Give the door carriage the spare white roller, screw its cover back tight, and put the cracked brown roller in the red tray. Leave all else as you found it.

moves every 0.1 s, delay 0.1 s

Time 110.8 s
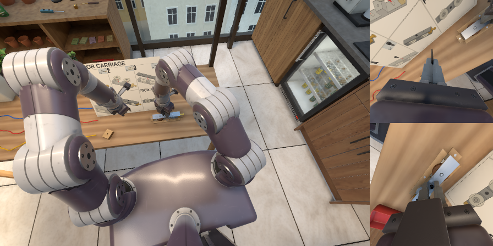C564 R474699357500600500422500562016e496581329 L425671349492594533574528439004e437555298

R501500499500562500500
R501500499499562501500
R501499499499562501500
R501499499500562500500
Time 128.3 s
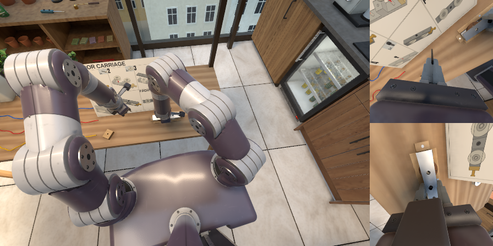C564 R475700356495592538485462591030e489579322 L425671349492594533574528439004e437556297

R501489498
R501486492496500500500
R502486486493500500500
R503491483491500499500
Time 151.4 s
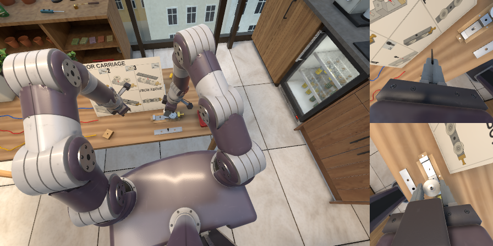C564 R474686353467594500504501600042e506567332 L425671349492594533574528439004e437556297

R481514477
R490512488
Re533537447
Re537533447
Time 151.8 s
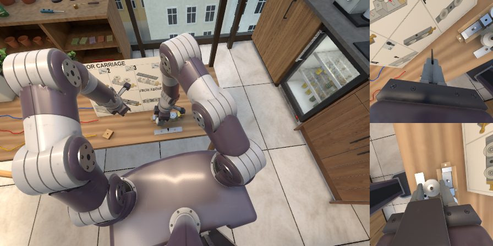C564 R466691343467594493484501599042e498571329 L425671349492594533574528439004e438556297

Re538532447
Re538532447
Re538532447
Re538532447
Re538532447
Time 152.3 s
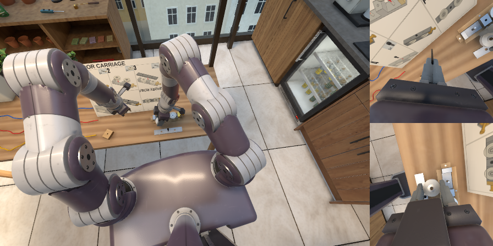C564 R466692343466594494484501599042e498571330 L425671349492594533574528439004e437556297

Re538532447
R501500499e537533447
R501501500
Re537533448
Re537533448
Re537532447
Re537532447
Re537532447
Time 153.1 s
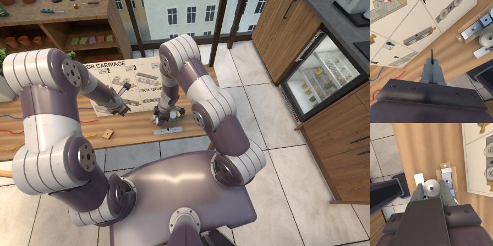C564 R466692343466594494484501599042e498572330 L425671349492594533574528439004e437556297

Re537532447
Re537532447
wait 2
R499501508
R497502518
R496503525
R495504526500500500500
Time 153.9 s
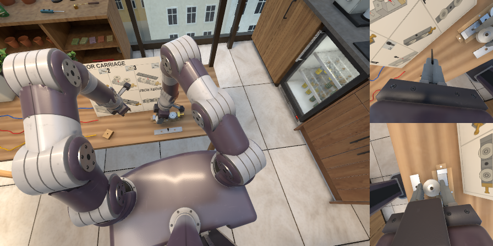C564 R465693348467594493484502599042e498573331 L425671349492594533574528439004e437556297

R497505519
R499505510
R500506503
R500507500
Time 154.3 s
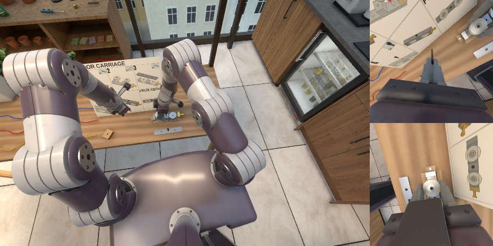C564 R463696355467594493484502599042e499578334 L425671349492594533574528439004e437555297

hold
hold
R501499499
hold
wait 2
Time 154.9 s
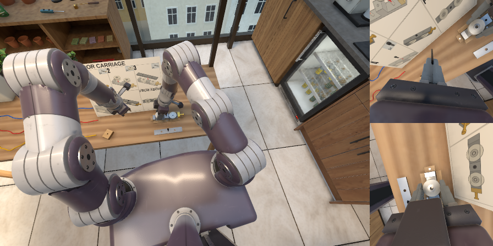C564 R463697355467594493484502599042e499580335 L425671349492594533574528439004e437556297

hold
R500498498
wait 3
R502500499
R502501500
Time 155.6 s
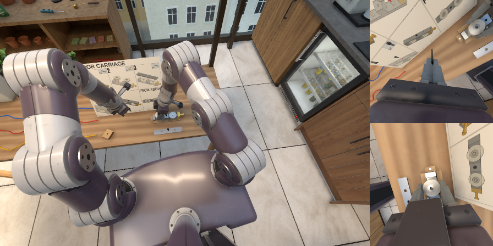C564 R463697355467594493484502599042e499579335 L425671349492594533574528439004e437556297

R502503500
R501504500
R501504499
R501504499
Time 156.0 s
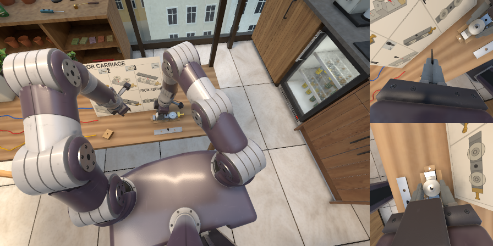C564 R463699355467594493484502599042e499581335 L425671349492594533574528439004e437556297

R501504499
R501504499
R501504499
R501505499
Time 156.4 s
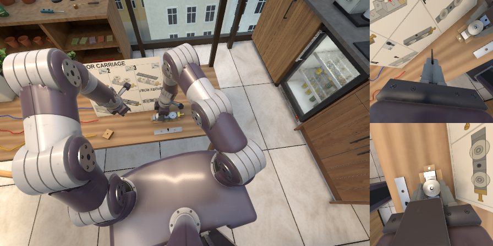C564 R463700355467594493484502599042e499582336 L425671349492594533574528439004e437556297

R501505499
R500504499
R500503499
hold
